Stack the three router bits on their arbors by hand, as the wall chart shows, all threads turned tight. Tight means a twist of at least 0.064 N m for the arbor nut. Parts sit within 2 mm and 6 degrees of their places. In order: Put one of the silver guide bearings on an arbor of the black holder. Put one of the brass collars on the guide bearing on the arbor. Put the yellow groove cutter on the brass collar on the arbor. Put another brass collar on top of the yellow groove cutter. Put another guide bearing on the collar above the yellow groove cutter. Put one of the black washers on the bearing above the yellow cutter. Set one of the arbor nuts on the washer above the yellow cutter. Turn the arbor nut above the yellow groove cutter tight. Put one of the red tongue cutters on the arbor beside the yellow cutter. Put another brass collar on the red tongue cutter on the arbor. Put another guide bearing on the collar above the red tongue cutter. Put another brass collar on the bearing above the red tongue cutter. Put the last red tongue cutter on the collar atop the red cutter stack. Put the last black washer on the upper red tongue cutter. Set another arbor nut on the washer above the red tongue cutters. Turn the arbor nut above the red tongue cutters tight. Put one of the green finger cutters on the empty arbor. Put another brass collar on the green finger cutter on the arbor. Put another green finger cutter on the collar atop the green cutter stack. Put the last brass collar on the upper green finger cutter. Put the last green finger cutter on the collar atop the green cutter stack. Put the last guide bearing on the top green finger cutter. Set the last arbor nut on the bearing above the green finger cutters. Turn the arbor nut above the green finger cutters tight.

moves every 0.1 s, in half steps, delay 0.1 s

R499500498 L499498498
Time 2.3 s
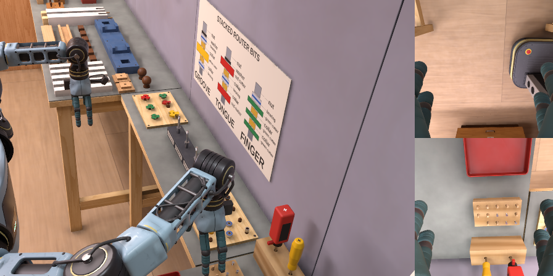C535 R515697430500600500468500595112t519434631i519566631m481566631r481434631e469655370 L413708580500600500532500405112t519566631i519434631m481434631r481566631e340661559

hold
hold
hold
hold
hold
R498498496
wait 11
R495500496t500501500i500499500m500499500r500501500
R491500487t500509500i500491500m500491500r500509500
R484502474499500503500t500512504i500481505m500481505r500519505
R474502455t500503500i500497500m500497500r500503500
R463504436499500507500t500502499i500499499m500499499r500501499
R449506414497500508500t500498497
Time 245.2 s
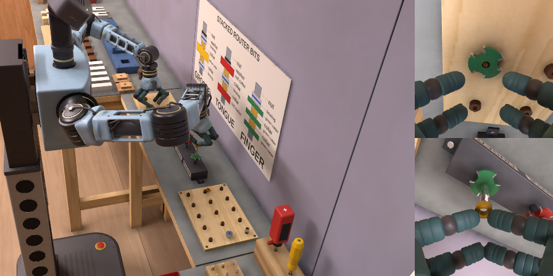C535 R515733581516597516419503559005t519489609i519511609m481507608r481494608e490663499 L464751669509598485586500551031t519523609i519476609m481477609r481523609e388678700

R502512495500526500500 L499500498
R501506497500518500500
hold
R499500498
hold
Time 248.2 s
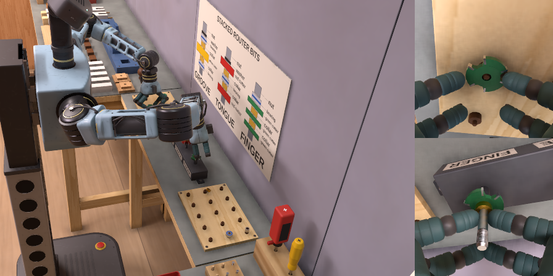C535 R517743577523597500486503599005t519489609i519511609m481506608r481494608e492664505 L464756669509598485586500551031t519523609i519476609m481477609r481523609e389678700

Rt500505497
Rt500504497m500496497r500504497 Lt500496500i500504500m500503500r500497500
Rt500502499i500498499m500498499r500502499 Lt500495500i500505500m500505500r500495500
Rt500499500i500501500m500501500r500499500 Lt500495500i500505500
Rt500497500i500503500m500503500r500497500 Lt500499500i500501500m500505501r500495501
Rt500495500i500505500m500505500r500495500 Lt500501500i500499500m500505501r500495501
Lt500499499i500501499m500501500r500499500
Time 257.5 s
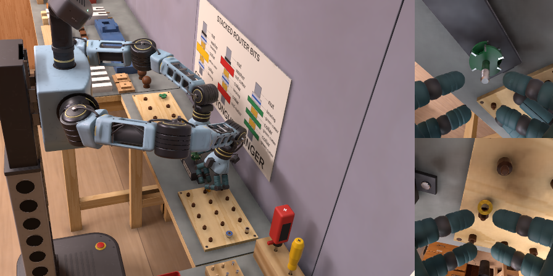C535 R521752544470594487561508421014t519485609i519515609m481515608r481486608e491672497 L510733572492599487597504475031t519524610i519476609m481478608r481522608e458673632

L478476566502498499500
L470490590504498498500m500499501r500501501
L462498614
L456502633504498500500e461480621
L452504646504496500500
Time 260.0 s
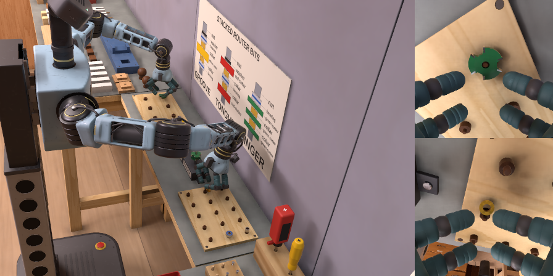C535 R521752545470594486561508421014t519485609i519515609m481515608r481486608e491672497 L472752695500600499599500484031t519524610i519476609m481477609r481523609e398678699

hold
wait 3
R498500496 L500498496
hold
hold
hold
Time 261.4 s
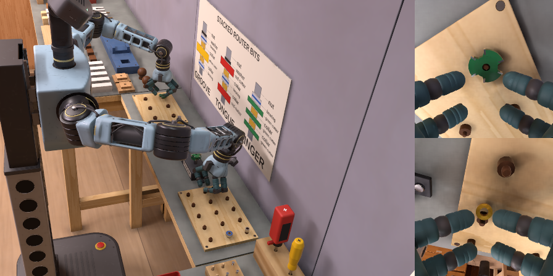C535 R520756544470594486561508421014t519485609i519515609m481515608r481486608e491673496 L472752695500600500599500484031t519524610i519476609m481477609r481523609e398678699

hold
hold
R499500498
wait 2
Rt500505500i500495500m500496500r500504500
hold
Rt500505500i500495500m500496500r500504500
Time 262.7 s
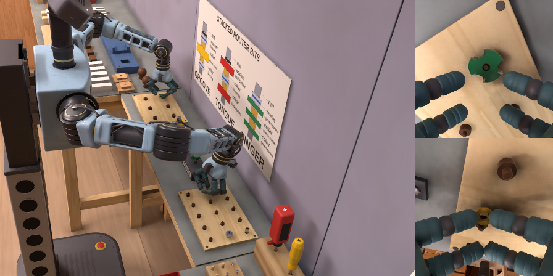C535 R520756543470594486561508421008t519488609i519512609m481507609r481493609e491674496 L472752695500600500599500484031t519524610i519476609m481477609r481523609e398678699

Rt500503498i500496498m500498497r500502497
Rt500502499i500497499m500499498r500501498
Rm500498498
hold
Ri500497499
Rr500502499
Rt500502499
Ri500497498
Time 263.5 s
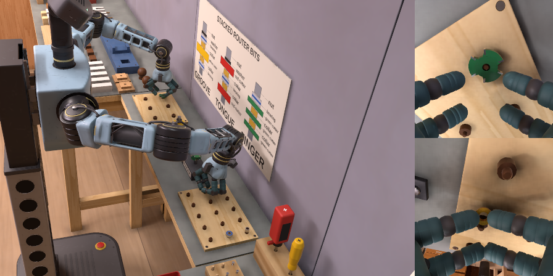C535 R520756543470594486561508421006t519489608i519511609m481507608r481494608e491674496 L472752695500600500599500484031t519524610i519476609m481477609r481523609e398678699

R497498499m500498499
R497490499
R497480499
R498464501502494499500i500496498
R498454501503484496500t500503499m500497498r500503498
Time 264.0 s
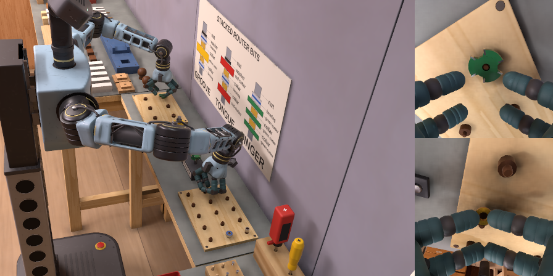C535 R520754543470594486561508421006t519489608i519511609m481507608r481494608e491673496 L472752695500600500599500484031t519524610i519476609m481477609r481523609e398678699

R499456507505462493500
R497464511507438492500i500496497e496476502
R498470519512414489500t500503498i500495497m500497498e497478504
R499472525515396490500m500496498r500504498e496478500
R500472531520384490500t500504497i500494496m500496497r500504497e495484494
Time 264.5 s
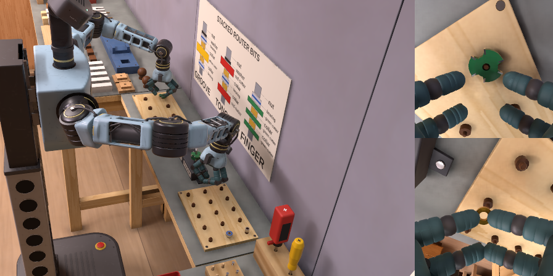C535 R520746546484597482591507459006t519489609i519511609m481506608r481494608e490668495 L472752695500600500599500484031t519524610i519476609m481477609r481523609e398678699

R500470536521378493500i500493495m500495497r500505497e495492491
R501470538523376497500e495494489
R501468542523374502500e496498493
R500470547523374506500
R497468551522374511500
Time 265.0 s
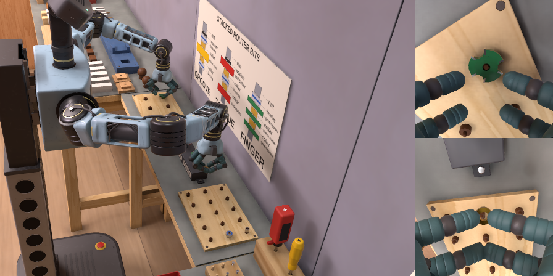C535 R521740554499600491592505540006t519489609i519511609m481506608r481494608e489666493 L472752695500600500599500484031t519524610i519476609m481477609r481523609e398678699

R494470555519374515500e509504522
R491470556518372518500e514502536
R487470558515372520500e518500552
R483472558509374522500
R480478557505376522500
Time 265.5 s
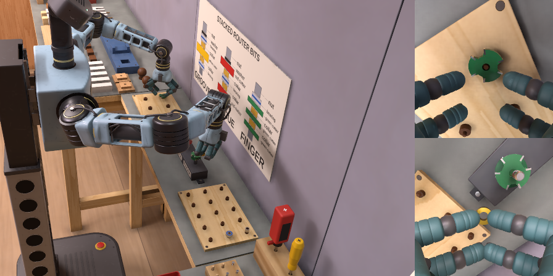C535 R519734567490600499521503598006t519489609i519511609m481506608r481494608e492667501 L472752695500600500599500484031t519524610i519476609m481477609r481523609e398678699

R476484555502382521500
R476490546498396519500
R478496536497412515500e509504570
R483506524497436511500
R489516514496460506500
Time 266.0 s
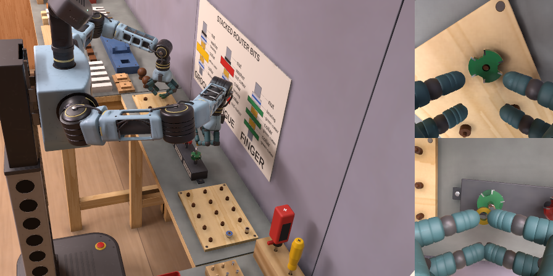C535 R515731577481597487445501584006t519489609i519511609m481506608r481494608e494669516 L472752695500600500599500484031t519524610i519476609m481477609r481523609e398678699

R494516505499480503500
hold
hold
hold
R499504498501500502500
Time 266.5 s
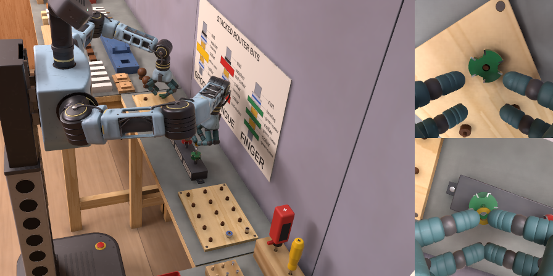C535 R514733578481597483435500576006t519489609i519511609m481506608r481494608e495670518 L472752695500600500599500484031t519524610i519476609m481477609r481523609e398678699

R498510496502502504500
R498514496502510504500
R500516496501520502500
R502514495500526500500
R501510493500526500500
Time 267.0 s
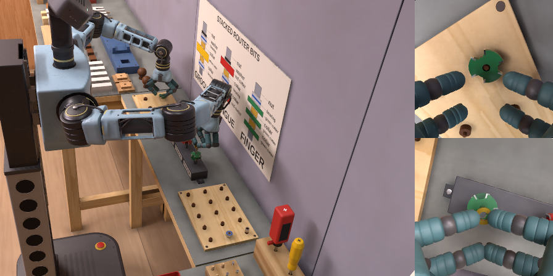C535 R514736578477596486442499581005t519489608i519511609m481506608r481494608e495672517 L472752695500600500599500484031t519524610i519476609m481477609r481523609e398678699

R500506496500518500500
R498502496500510500500
hold
hold
hold
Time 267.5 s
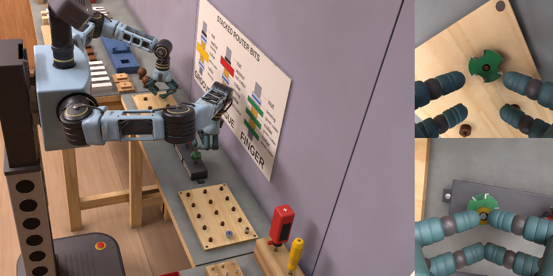C535 R514737578476596487449499586005t519489608i519511609m481506608r481494608e495672516 L472752695500600500599500484031t519524610i519476609m481477609r481523609e398678699

R500504496500516500500 L499510498
R501508493500532500500 L499522498
R502512490502554499500e500504478 L499528498
R501512488502568499500e498500470 L499524498
R501512488502570499500e497500468
R499514489500564500500 L496506497
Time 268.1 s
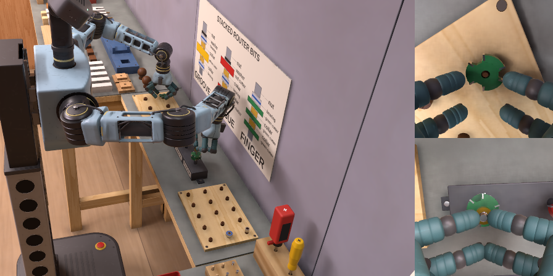C535 R515739577474596496479498598005t519489608i519511609m481506608r481494608e495673511 L472757695499600500599500484031t519524610i519476609m481477609r481523609e399679699

R500520491500550500500
R498522492500536500500
R497518495
hold
L499498498
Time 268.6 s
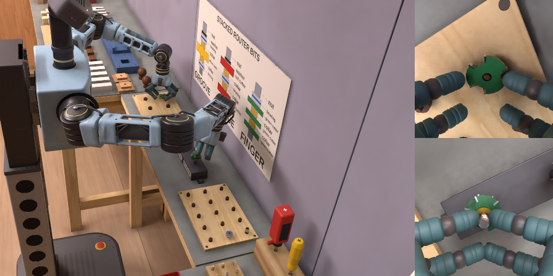C535 R515743576474596504509499600005t519489608i519511609m481506608r481494608e494674507 L472757695500600500599500484031t519524610i519476609m481477609r481523609e399679699

hold
hold
Rt500502499i500496497m500498498r500502498 Lt500494500i500505500m500505500r500495500
Rt500499500i500499500m500501500r500501500
R499498498t500498500i500502500m500502500r500498500 Li500505500m500505500r500495500
Rt500495500i500505500m500504500r500496500 Lt500500499i500499500m500505500r500495500
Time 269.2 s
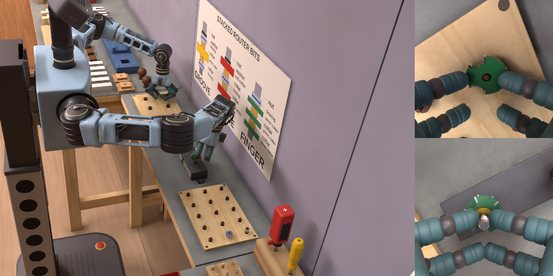C535 R515743576474596504509499600006t519488608i519511609m481508608r481494608e494674507 L472757695500600500599500484024t519519610i519479609m481481609r481519609e399679699

Rt500493500i500508500m500509500r500490500 Lt500499499i500501500m500503500r500497500
Rt500496500i500506500r500490500 Lt500497498i500504498m500502498r500498498
Ri500503500 Lt500496498i500506497m500502498r500498498
Rm500504500 Lm500502498r500498498
Lt500497499
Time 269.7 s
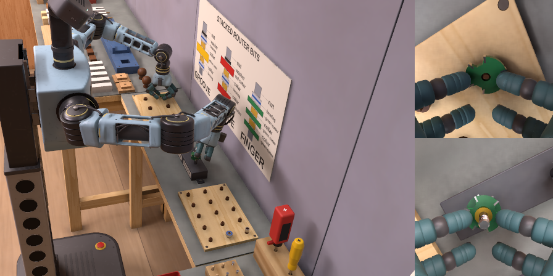C535 R515743576474596504509499600019t519483608i519518609m481517608r481483608e494674507 L472757695500600500599500484021t519518609i519481608m481485607r481515607e399679699

Rt500500501m500501501r500499501 Lt500496498i500505498m500502499r500498499
Lm500502499r500498499
Lt500495498i500506498m500503499r500497499
Li500507497m500503499r500497499
Lt500494497i500508496
R497498499 Li500509495m500502498r500498498
R497486499 L499492498
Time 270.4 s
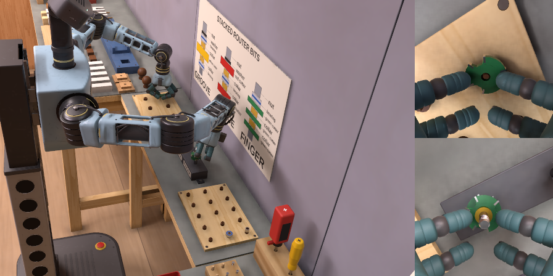C535 R515743576474596504509499600019t519483609i519518609m481517609r481482609e494674507 L472757695500600500599500484021t519518609i519481608m481489606r481511606e399679699

R499472498 L500482496
R498452496 L503466485502498499500
R498442492 L508456467502494499500
R503450480501496497500 L518454439500490500500
R511466465500492496500e493478481 L528456411500486500500
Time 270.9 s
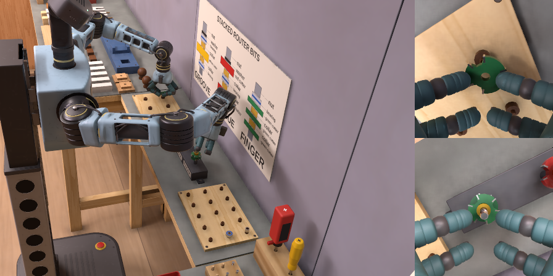C535 R515734575474597504508498600019t519483609i519518609m481517609r481482609e493671505 L473751690500600500599500487021t519518609i519481609m481489604r481511604e399678699

R520490443498486492500 L538458386500482500500e562478486
R528506423498480487500 L544454367500478500500e575472479
R534518399499474485500 L546452357500476500500e586470471
R539522383502468481500 L546452353498474501500e593472463
R542526372501466479500 L546452353498474501500e597468452
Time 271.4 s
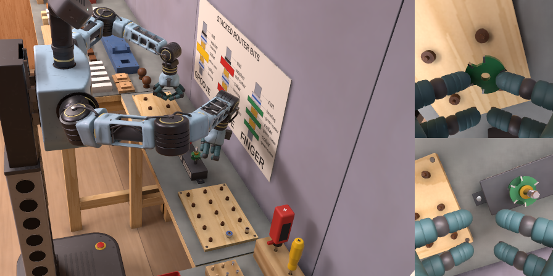C535 R522735558483599500493498600019t519483609i519518609m481517609r481482609e490669494 L483741663500600501600500502021t519518609i519481609m481489604r481511604e414672695

R547528368502464477500 L547450352497474499500e600468442
R545530364502464477500 L547452352499474498500
R547528363504464478500 L547456352499474498500
R545528364504464478500 L547466350499474498500
R545528364507462478500 L548476349497474499500
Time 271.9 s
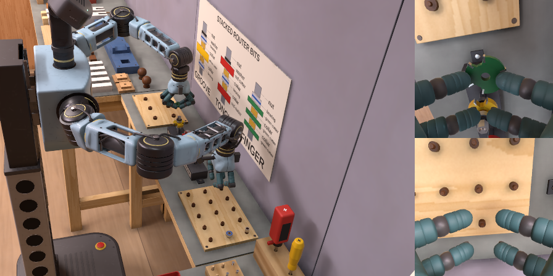C535 R532741530499600502466498594019t519483609i519518609m481517609r481482609e479674475 L493732632500600501598500522021t519518609i519481609m481489604r481511604e435666680

R543528370507464478500 L548486349497474499500
R540526376507466478500 L551492350497474499500
R535524392506470481500 L548498349499474498500
R528520409506476486500 L549498351499474498500
R518522434503482489500 L548498356499474498500
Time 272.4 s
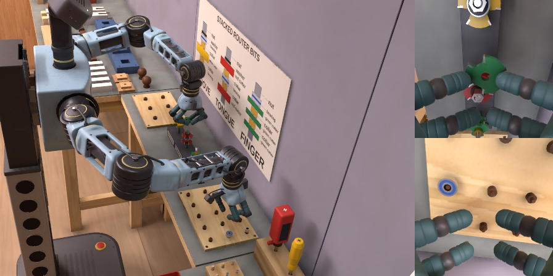C535 R541747505511599509444499583019t519483609i519518609m481517609r481482609e468679464 L505730599499600501592501540021t519518609i519481609m481489604r481511604e453666654

R512524458503488492500 L545498364498474496500
R505518479 L538500381498478496500
L531502403498482496500
L522512433499488498500
L513518460499492498500
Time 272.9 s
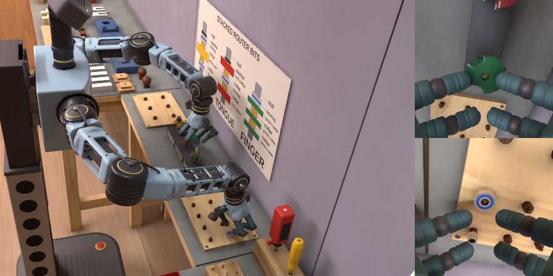C535 R543751499514598511440500580019t519483609i519518609m481517609r481482609e466680463 L513731574499600501584501554021t519518609i519481609m481489604r481511604e457671627

L507516483
hold
hold
L498500501499500498500
hold
hold
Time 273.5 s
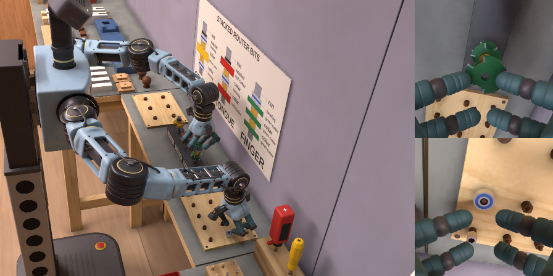C535 R543751499514598511440500580019t519483609i519518609m481517609r481482609e466680463 L514733571500600500583500555021t519518609i519481609m481489604r481511604e457672623

hold
L496498505
R497496504 L495498507
hold
hold
R496498502
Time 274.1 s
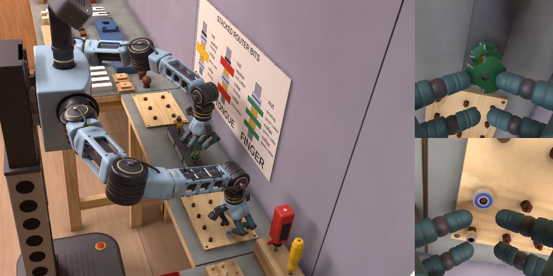C535 R543751499514598511440500580019t519483609i519518609m481517609r481482609e466680463 L514733572500600500583500555021t519518609i519481609m481489604r481511604e457672624

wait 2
L496504502499500503500
L496508502496502505500
L496514500496510505500
L494514501497520504500
L493514499500526500500
L493510499500526500500
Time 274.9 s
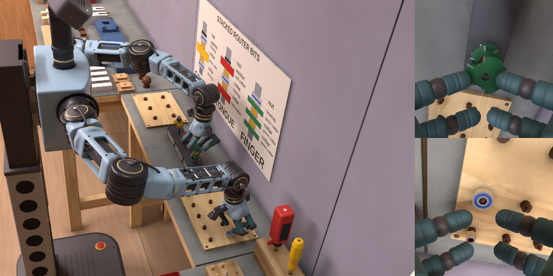C535 R543751499514598511440500580019t519483609i519518609m481517609r481482609e466680463 L513736572497600498587504549021t519518609i519481609m481489604r481511604e458674624

L494506501500518500500
L495502503500510500500
hold
L496498502
hold
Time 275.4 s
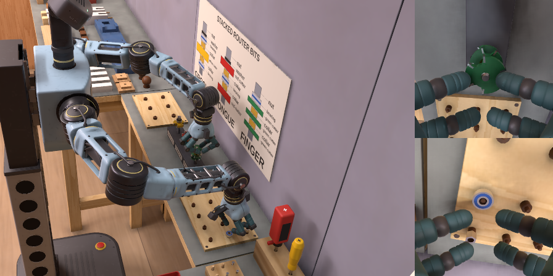C535 R543751499514598511440500580019t519483609i519518609m481517609r481482609e466680463 L513737572497600499592503540021t519518609i519481609m481489604r481511604e458675624

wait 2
R498510501 L494502501500516500500
R498522501 L491506500500532500500
R498528501 L488510499500554500500
R498524501 L487512500500568500500
L485512501500570500500
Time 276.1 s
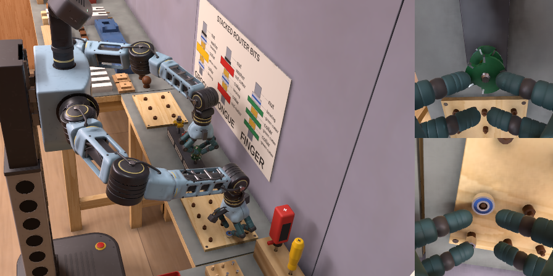C535 R543754499514598511440500580019t519483609i519518609m481517609r481482609e467681463 L512738571497600500598503520021t519518609i519481609m481489604r481511604e458676624

R498504501500500500500 L486514503500564500500
L488516504500550500500
R498500501 L493514504500534500500
L495506503499518498500
L495502503
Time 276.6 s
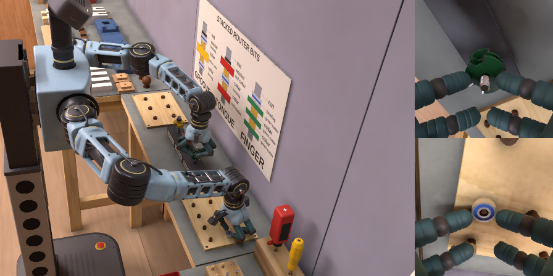C535 R543756499514598511440500580019t519483609i519518609m481517609r481482609e467681464 L510741572497600501598504481021t519517609i519481609m481489604r481511604e458677625

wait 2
L496500502500500500500
hold
Rt500505500i500495500m500495500r500505500 Lt500497498i500505497
Lt500499500i500499500
Rt500505500i500495500m500495500r500505500 Lt500502500i500498500m500498500r500502500
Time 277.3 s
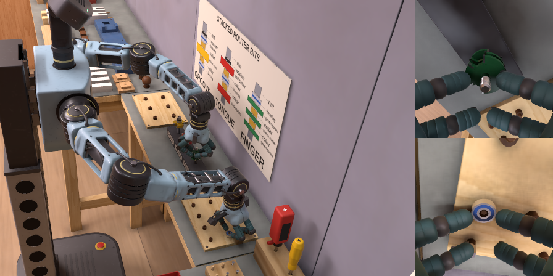C535 R543756499514598511440500580015t519485609i519516609m481515609r481484609e467681464 L510741572497600501598503479021t519518609i519481609m481489604r481511604e458677626

Rt500499500i500501500m500495500r500505500 Lt500505500i500495500m500496500r500504500
Rm500495500r500505500 Lt500507500i500494501m500491502r500509502
Rm500495500r500505500 L498498501i500495501m500490503r500510503
Rm500495500r500505500 Lt500502500i500499500m500492503r500508503
Rm500495500r500505500 Lm500494503r500505503
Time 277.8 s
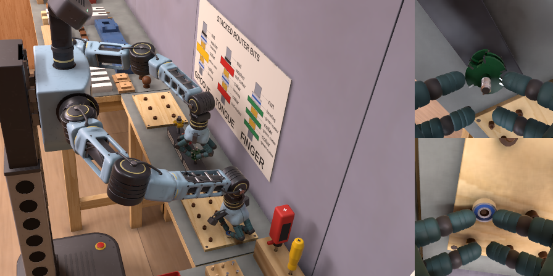C535 R543756499514598511440500580014t519485609i519516609m481508609r481491609e468681464 L510741572497600501598503479033t519524609i519475609m481481606r481519606e458677626

Rt500502499i500498499m500499498r500501498 Lt500499500i500501500r500503502
Rt500503498i500496498m500498497r500502497
Rm500499497r500501497
Rt500502499i500497499m500498498r500502498
hold
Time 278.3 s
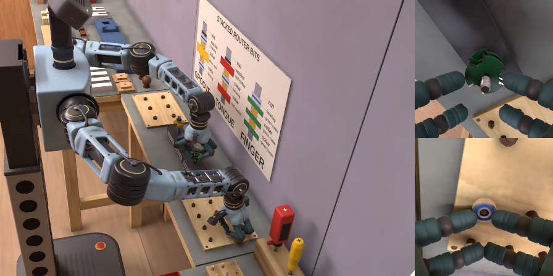C535 R543756499514598511440500580011t519487608i519514608m481506608r481493608e467681464 L510741572497600501598503479031t519524609i519476609m481477609r481523609e458677626

hold
R496490502 L496486502
R496480505 L496470502
R492466515500498500500 L496450505
R486458530500496500500 L489440510
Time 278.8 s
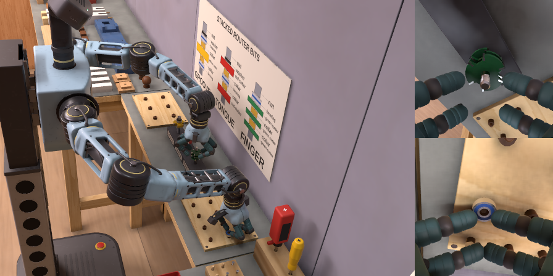C535 R543754499514598511440500580011t519487608i519514608m481506608r481493608e467681463 L510738572497600501598503479031t519523609i519476609m481477609r481523609e458675626

R477458557500494500500 L477444525
R469462584500490500500 L461456542
R461464612500488500500 L442470566
R454462629500484500500e532476526 L427476585e480464614
R449460641500484500500 L413476601
